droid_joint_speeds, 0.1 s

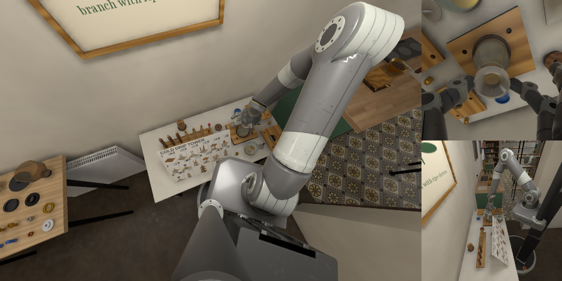R joints 5 41 16 128 -75 12 -24, 492 74 159, 14 2 -99, -14 99 0, 50, tips 0 -38 175, 30 95 176, 0 36 178, -30 95 176. Torso joints 892. Base. Head 17 69. Camera -6 173 995, 35 10 -93, 29 -96 0

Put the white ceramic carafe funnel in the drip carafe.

[-0.07, 0.05, -0.09, -0.03, -0.06, -0.06, 0.10, 0.77, 0.000, 0.000, 0.000, 0.000, 0.000, 0.000, 0.000, 0.000, 0.000, 0.000, 0.000, 0.000, 0.000, 0.000, 0.000, 0.00, 0.00, 0.00]
